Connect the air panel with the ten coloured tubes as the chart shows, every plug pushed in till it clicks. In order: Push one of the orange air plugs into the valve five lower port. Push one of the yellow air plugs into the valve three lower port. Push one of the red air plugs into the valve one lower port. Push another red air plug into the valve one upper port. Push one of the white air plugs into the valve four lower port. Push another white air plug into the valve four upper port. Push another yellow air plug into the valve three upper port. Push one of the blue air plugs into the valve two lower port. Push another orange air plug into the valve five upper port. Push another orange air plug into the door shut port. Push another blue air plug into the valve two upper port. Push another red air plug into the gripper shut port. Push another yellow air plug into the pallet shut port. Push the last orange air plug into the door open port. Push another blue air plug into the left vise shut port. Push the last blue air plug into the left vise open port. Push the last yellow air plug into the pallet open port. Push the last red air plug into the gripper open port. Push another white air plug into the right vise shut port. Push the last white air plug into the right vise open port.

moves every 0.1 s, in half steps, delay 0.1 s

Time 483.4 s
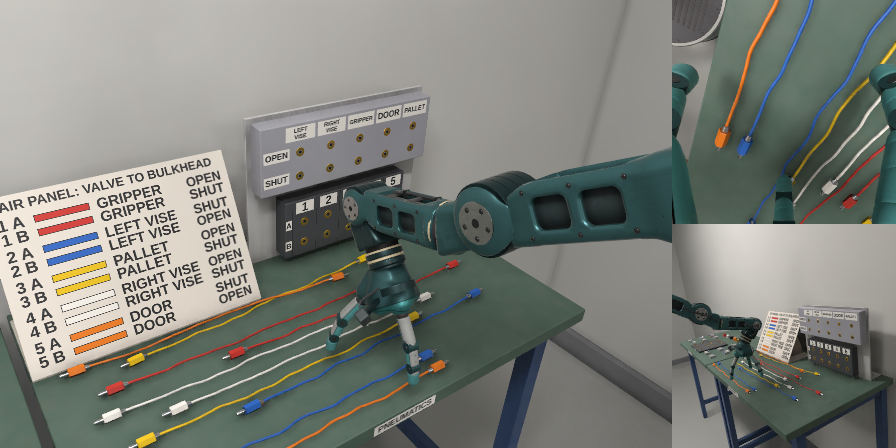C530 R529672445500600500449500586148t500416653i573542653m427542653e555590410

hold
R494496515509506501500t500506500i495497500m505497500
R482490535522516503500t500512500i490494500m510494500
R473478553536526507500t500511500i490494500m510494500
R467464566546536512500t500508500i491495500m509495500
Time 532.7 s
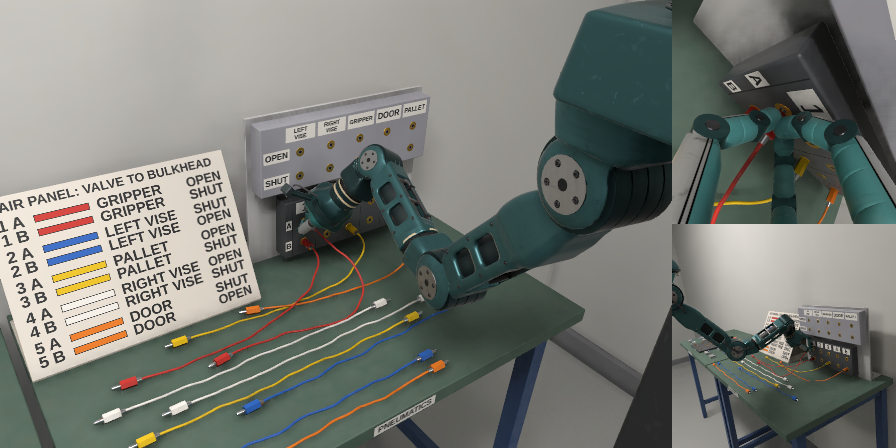C530 R496660527465565568561461569000t500489651i499499645m489506651e551635442

R484502522
R484504522
R484504522
hold
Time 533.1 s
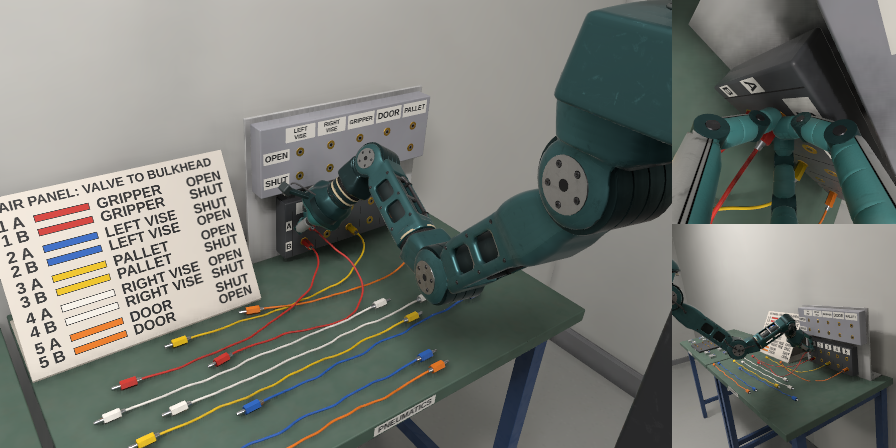C530 R495660528465565568561461569001t500488651i498499645m489506652e551634443

hold
R490504514t500522486m529483476
R496502508t500516491i492495493m522487484
R501502502t500503498i507504503m507496495
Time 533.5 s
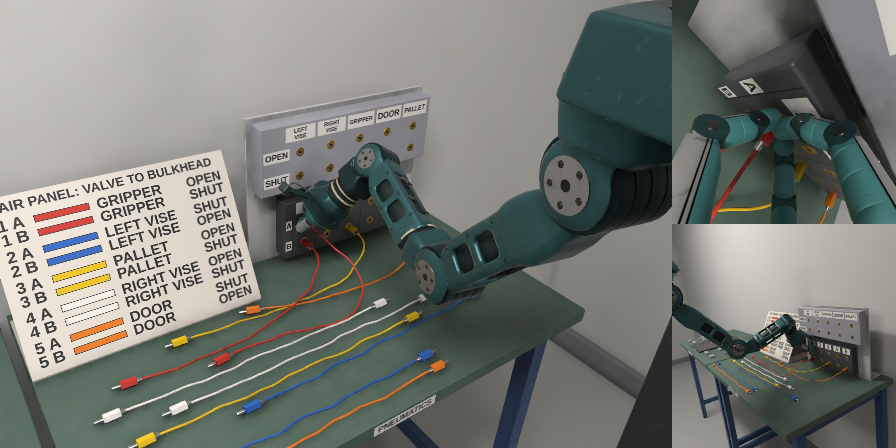C530 R494660528465564568562461569001t500488651i498499645m489506652e551634443

R504502494t500493501i518510507m495503500
R510502486506492504500t500491502i520512508m493504501
R518506477511484507500t500491502i522513508m492504502
R522508476511482509500t500496501i518510505
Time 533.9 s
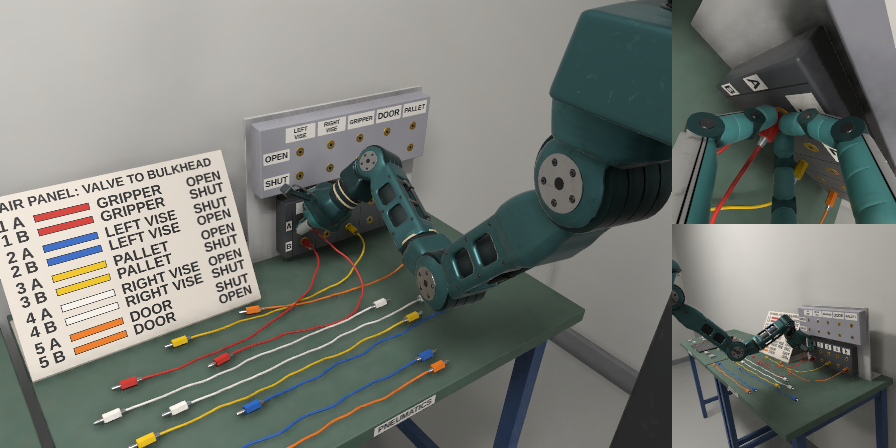C530 R495660527463563568561461569012t500483652i507504649m486508651e552636441

R520512477509484508500t500500501i506503501m499501500
Rt500501500i498499500
R503502495i495497499
hold
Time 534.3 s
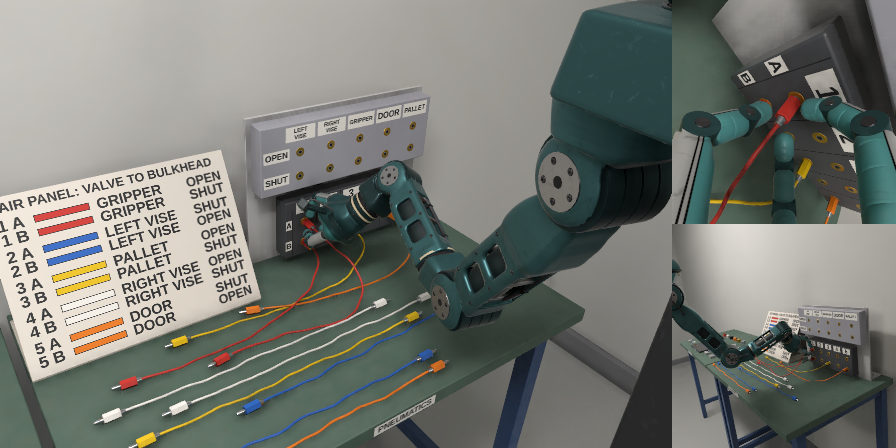C530 R499662522452556568555459573028t500479653i522512653m482510652e557640436

hold
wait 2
R500500500t500505500i496497500m504498500
R498502501
Rt500505500i496497500m504498500
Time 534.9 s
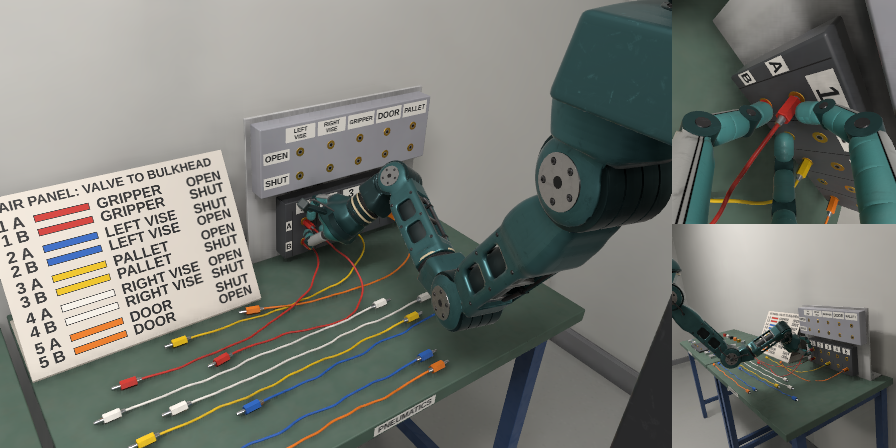C530 R499662522453556568555459573023t500481653i517510653m483510652e557640436

R499500503t500505500i495497500m504498500
R497498505t500504500m504498500
R496500506t500503498i496498498m503498498
R496500506t500508496i490494494m510494495
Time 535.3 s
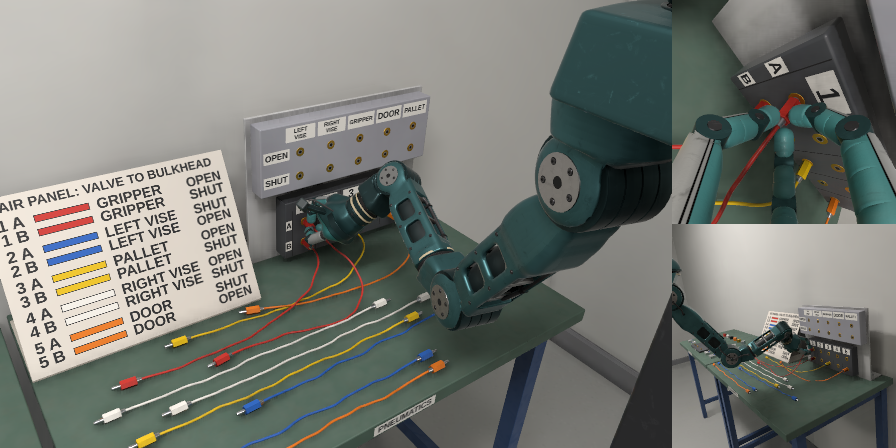C530 R498662523453556568555459573010t500487653i511507653m488507652e557640436

R494500508502498499500t500506497i494496496m506496496
R492498513t500505498i497498498m506497497
R489498516i496498498
R487498519
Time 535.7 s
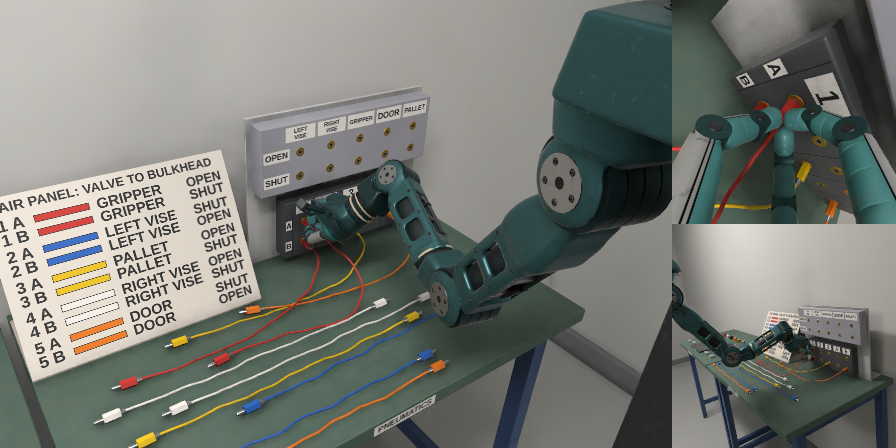C530 R498662523452556568554459573005t500489652i508505650m489506651e556639438

R485500520
R486500521
R483500525
R483500525
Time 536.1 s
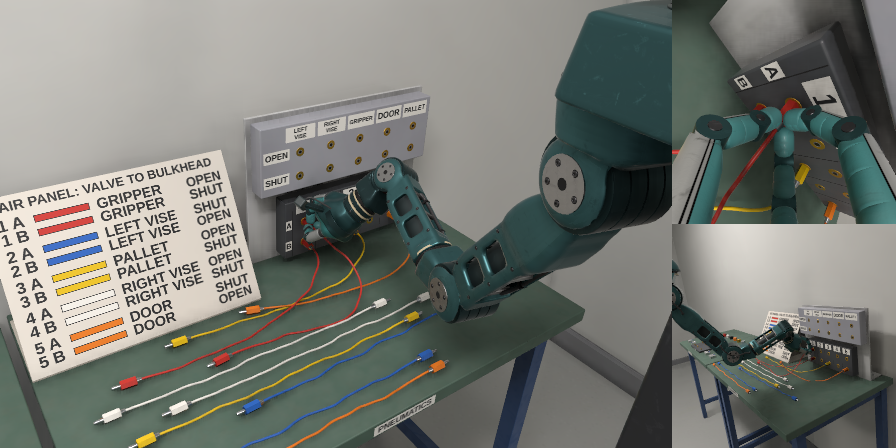C530 R497662524452557567554459573005t500489652i507504650m489506651e556638439

R483500525
R494508508500500500500
hold
hold
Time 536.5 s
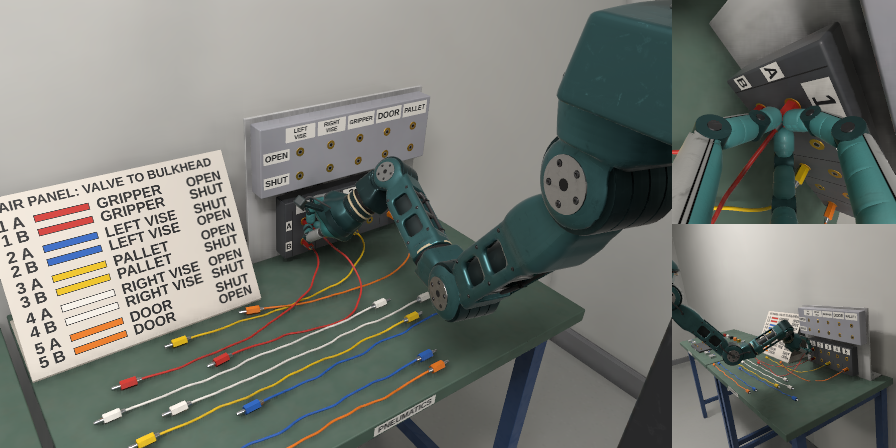C530 R497662524452557567554459573005t500489651i507504650m489506651e556638439

R494506508500500500500
hold
hold
R497506503t500502499i498499499m503498499
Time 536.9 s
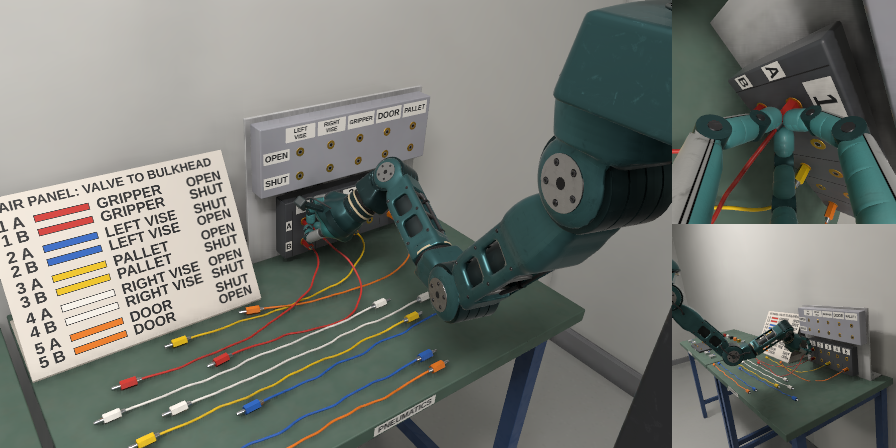C530 R497662524452557567554459573005t500489651i507504650m489506651e556638439

R501506497t500501500i499500500m501500500
R504506494t500499500i501500500m499500500
R508506491t500498500i502501500m498501500
R510504486t500497500m498501500
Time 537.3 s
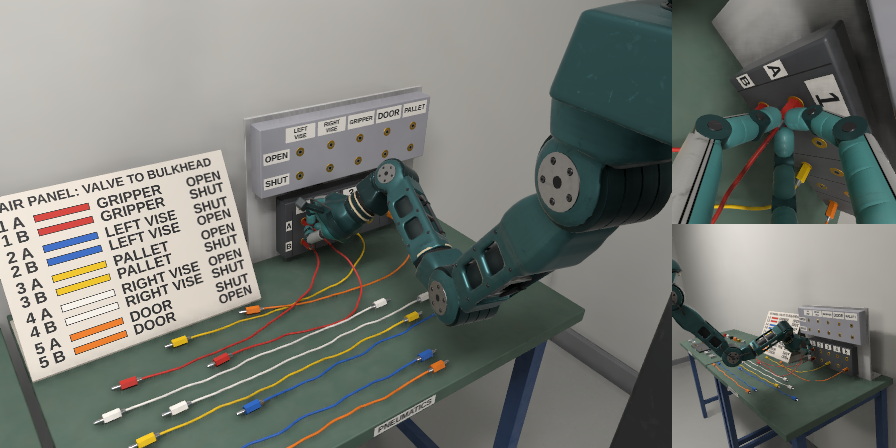C530 R498662523452557567554459573008t500488652i509505651m488507651e556639438

R515500480t500497500i501501499m497502500
R525488467t500491500i508505500m492504500
R535476453500502500500t500486500i514508501m487507501
R539472445500514500500t500483501i517510502m484509501
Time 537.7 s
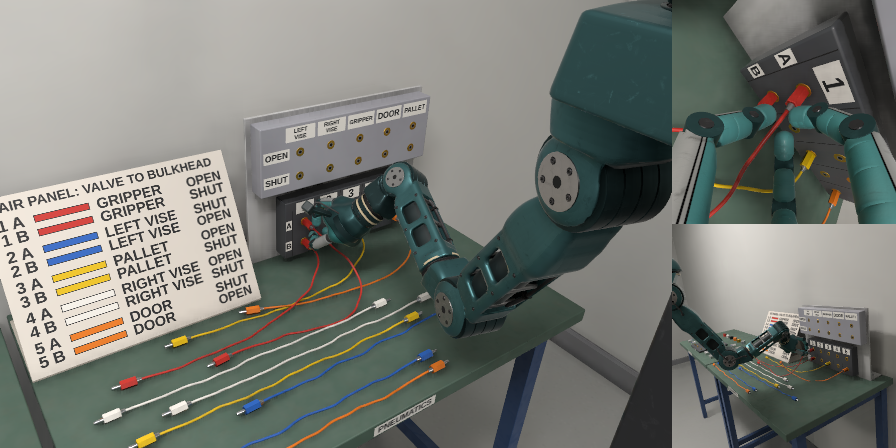C530 R502661518453557567554459573020t500481652i514508650m483510651e558642434

R538474443500528500500t500487501i513508502m489506501
R529480453500542500500
R522486465500554500500
R519490473500560500500
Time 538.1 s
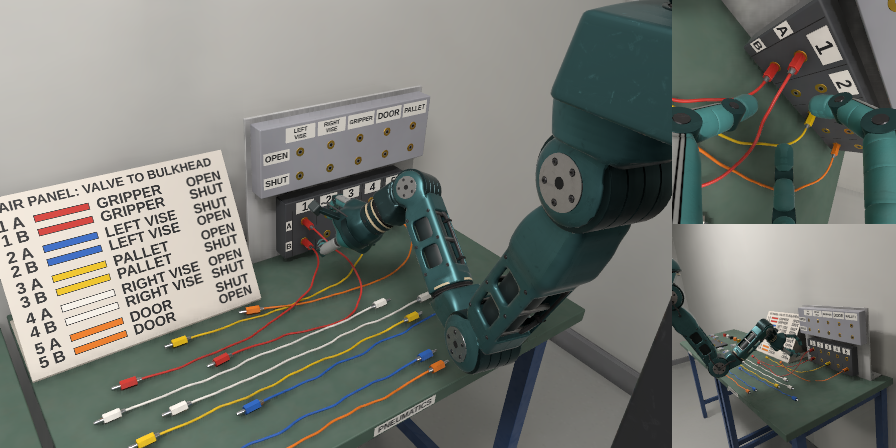C530 R509656507469557576570459559052t500465653i529517653m470517652e561648422

R517492474502560499500
R517494474502560499500
R519496473502562499500
R519500475500562500500
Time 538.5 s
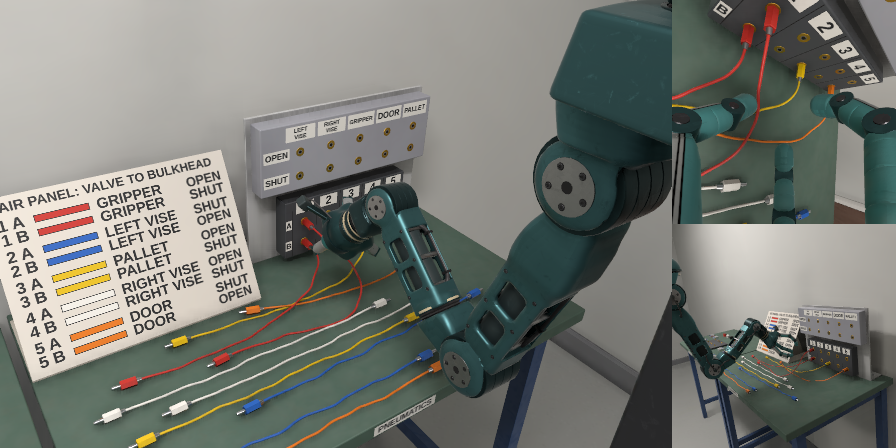C530 R514654502505557582588458523053t500465653i530517653m470517652e559650414

R519508475500562500500
R518512477502562499500
R518516477502562499500
R520518477500560500500
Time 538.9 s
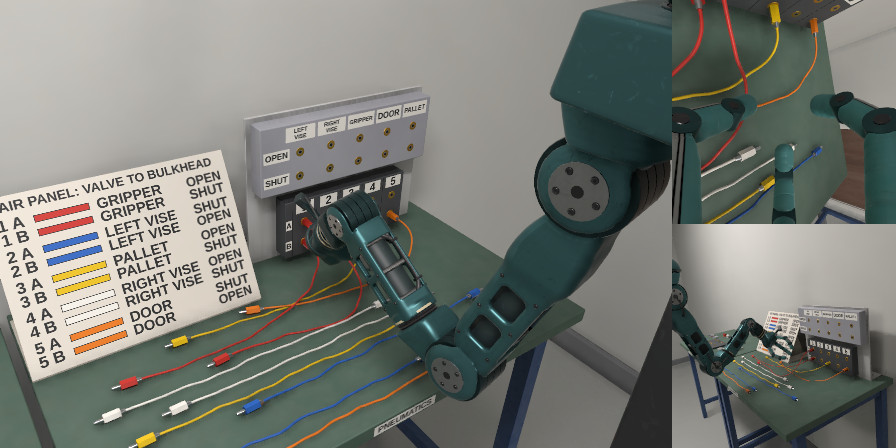C530 R519656496540556572589458482053t500465653i530517653m470517652e554649412

R522520476500560500500
R520526479500558500500
R519532481502552499500
R518550490500536500500
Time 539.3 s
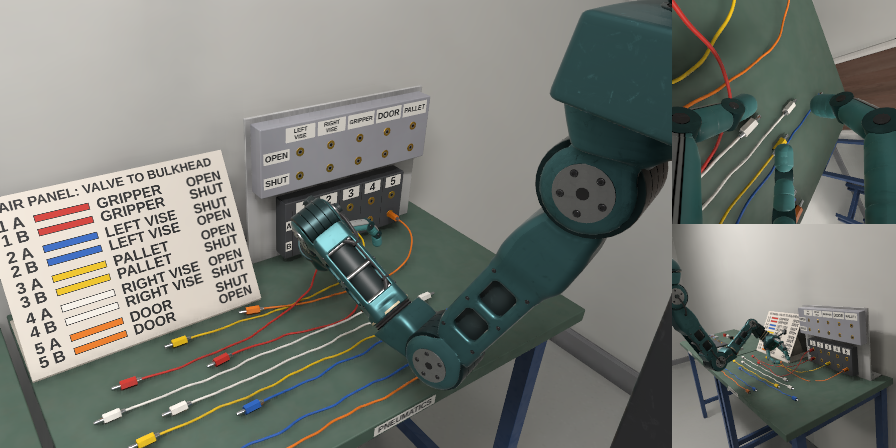C530 R524661491567556549574458447053t500465653i530517653m470517652e547647414

R514564498500520500500
R513566502
R511556503
R507534502
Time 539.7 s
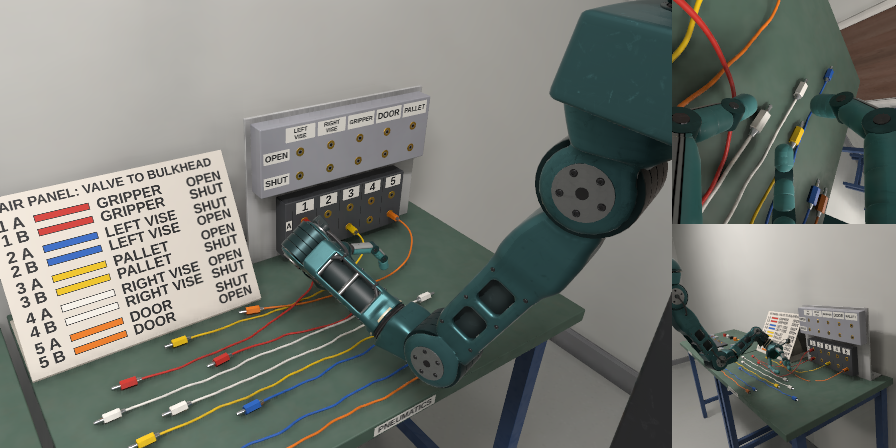C530 R527674490573555540566458437053t500465653i530517653m470517652e546647415

R501512502
hold
hold
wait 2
R505506496t500506500i495497500m504498500
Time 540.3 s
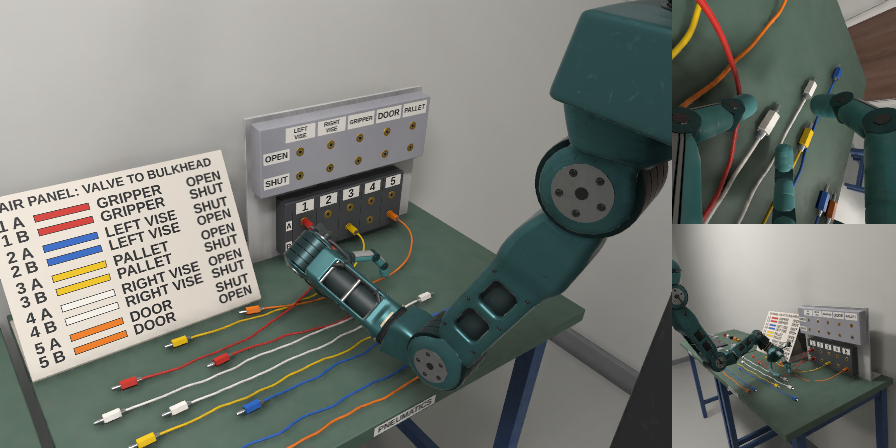C530 R527676490573556540566458438053t500465653i530517653m470517652e547647414

R509514495
R511516496500498500500t500506500i495497500m504498500
R512516498t500506500i495497500m504498500
R510516499t500506500i495497500m504498500
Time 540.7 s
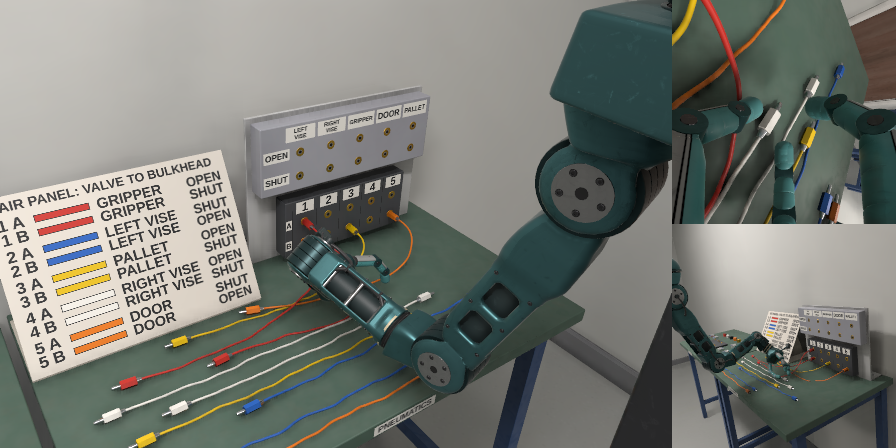C530 R529679490572556541567458438043t500471653i525515653m474515652e549648413

R506514500t500506500i495497500m504498500
R505514503t500506500i495497500m504498500
R505512503t500506500i495497500m504498500
R503510501t500506500i495497500m504498500
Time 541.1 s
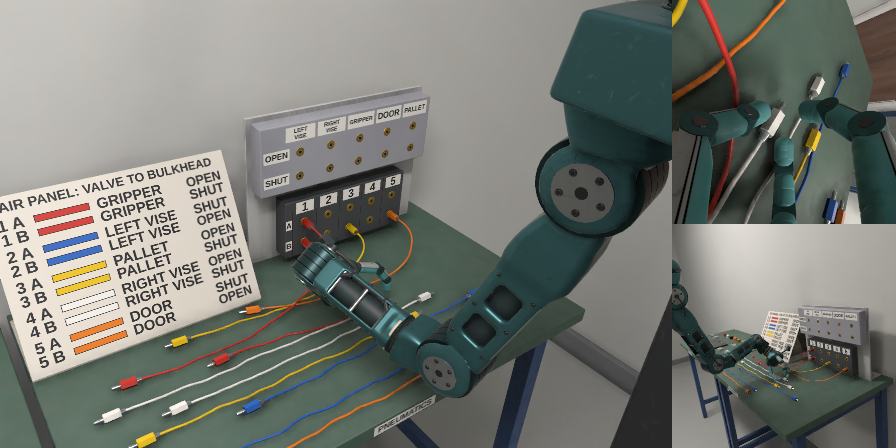C530 R530682490572556541567458438030t500479653i519511653m478513652e550649412

R503510501t500506500i495497500m504498500
R501512502t500506499i495497499m504498500
R501514502t500505499i495497499m504498500
R501516502t500502499i498499499m501500500
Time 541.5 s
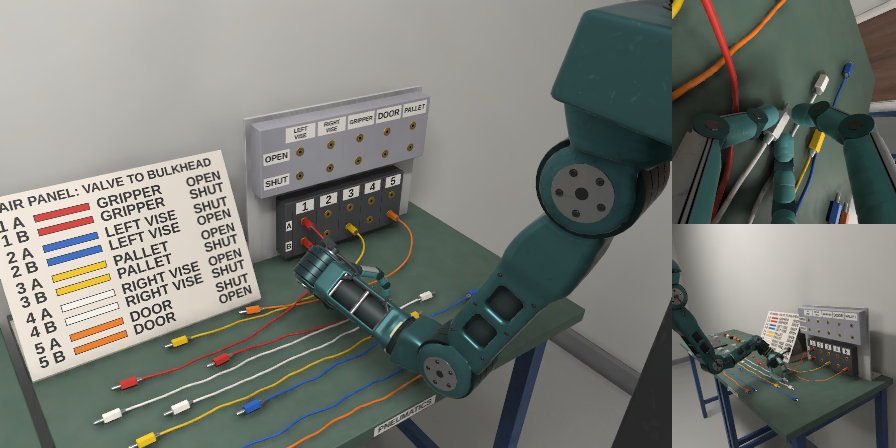C530 R531683490572556541567458438016t500486653i513508653m483510652e550649412

R501518502t500511495i487493493m512493494
Rt500521488i477487483m523487485
Rt500527483i473484477m530483478
Ri479488482
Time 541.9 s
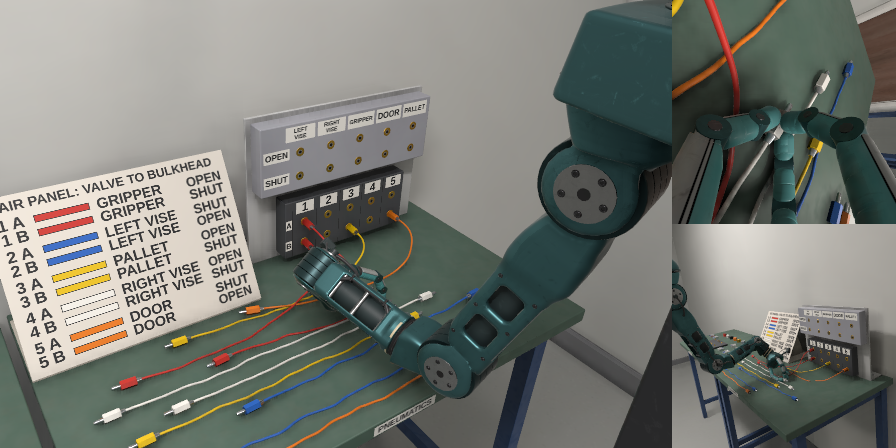C530 R531683489572555541567458439005t500488652i503502647m486508651e550648412

Rt500524484
R501518502499500503500
hold
hold
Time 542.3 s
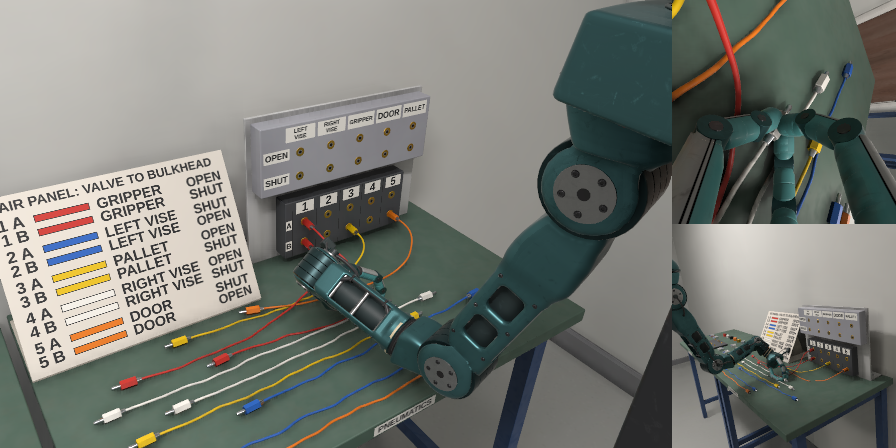C530 R531683490572555541567458438002t500490651i502501646m487508650e550649412

R501508502t500523485i481489484m527484480
R501500502t500513491i491495492m518490488
R501494502t500492499i512507503m498501498
R501490502t500480501i527516506m484509502
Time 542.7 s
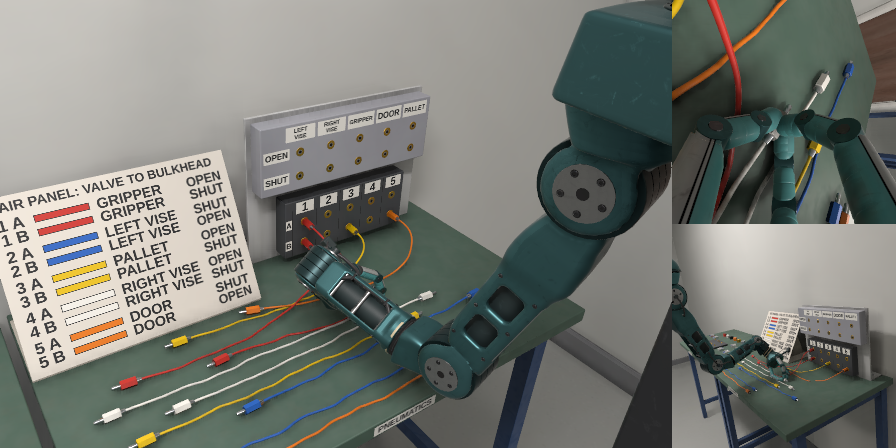C530 R531683490572556541567458439001t500489651i501501646m488507650e551649412

R500484500t500476502i528516507m481511503
R499480498
R492476494t500493500m493504501
R484476490t500499500
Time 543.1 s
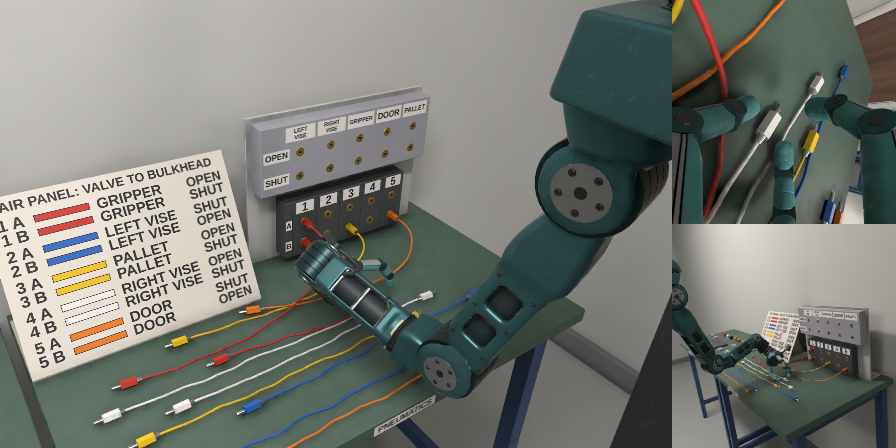C530 R531680490572556541567459439049t500465653i527516652m472516652e551649412

R481480487t500501500
R481484487
R489490491
hold
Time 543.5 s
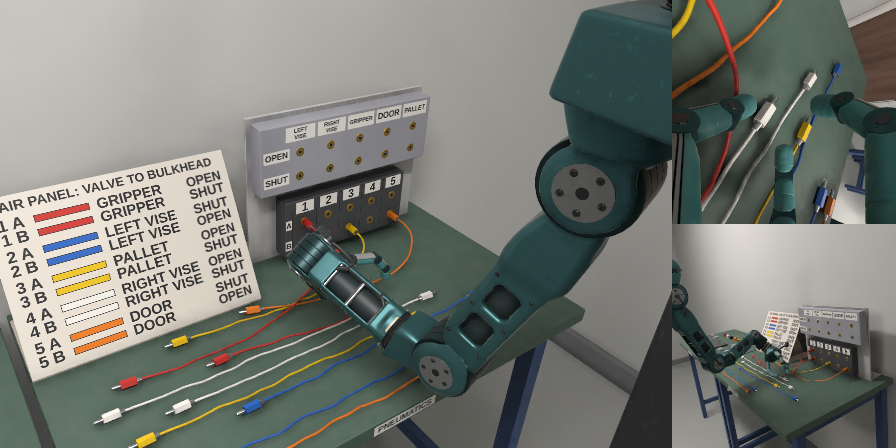C530 R527676487572556541567459439053t500465652i530517652m470518652e548648412

hold
hold
hold
R505510503t500505500i496498500m504498500
R511518507
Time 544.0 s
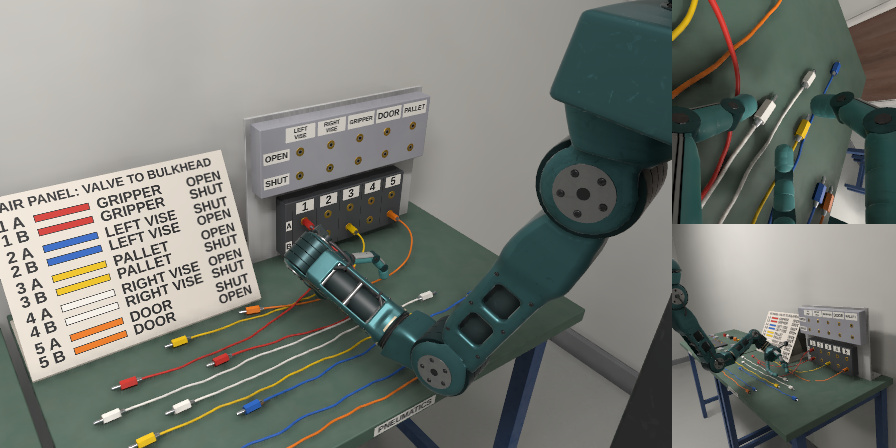C530 R527675487572556541567459439053t500465652i530517652m470518652e548648412

R514522510t500505500i496498500m504498500
R512520511t500505500i496498500m504498500
R511518507t500505500i496498500m504498500
R508516506t500505500i496498500m504498500
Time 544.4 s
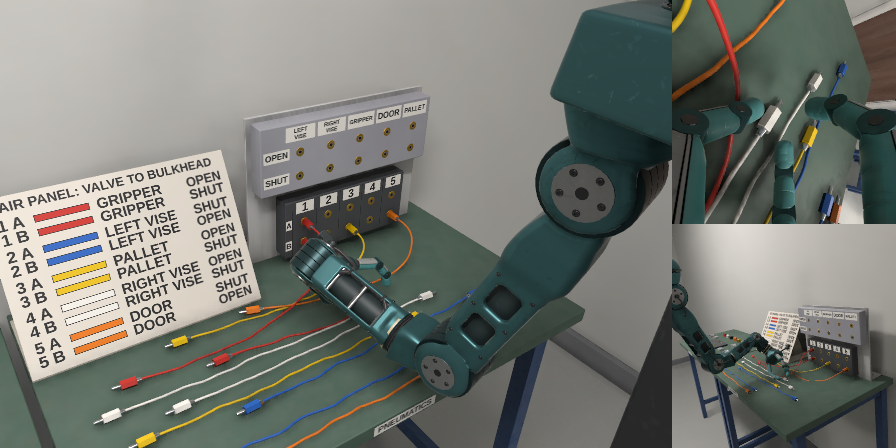C530 R530680489572556541567459439040t500472652i525514652m475515652e550648412

R506514504t500505500i496498500m504498500
R505514503t500505500i496498500m504498500
R503512501t500505500i496498500m504498500
R503510501t500505500i496498500m504498500
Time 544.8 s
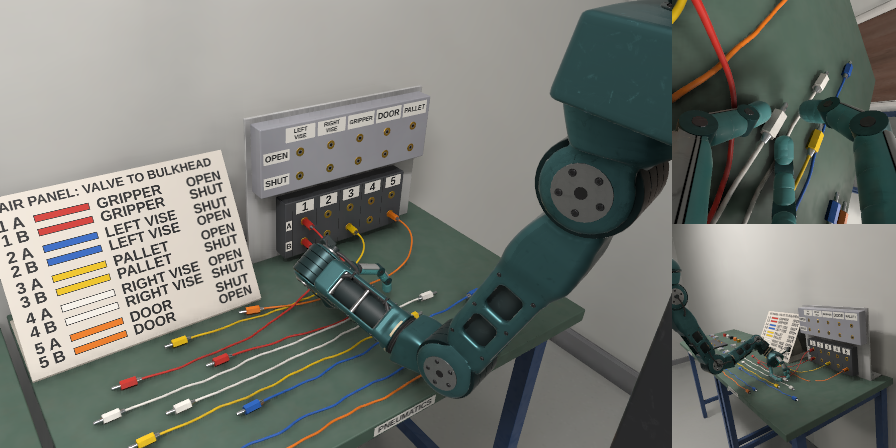C530 R531683490572556541567458439028t500479652i520512652m480512652e550649412

R501512502t500505500i496498500m503498500
R501514504t500505500i496498500m503498501
R501516502t500502500i496498500m499500501
R501518502t500499500i496498500m497502501
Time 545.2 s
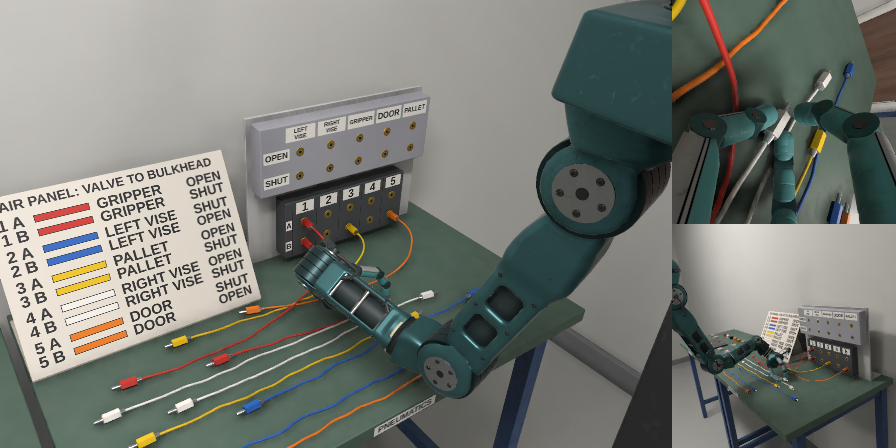C530 R531683490572556541567458439018t500485653i516509652m485509652e550649412

Ri496498500
Ri496498500
R501518502t500499500i499500500m498501501
Rt500509496i489493493m510494495
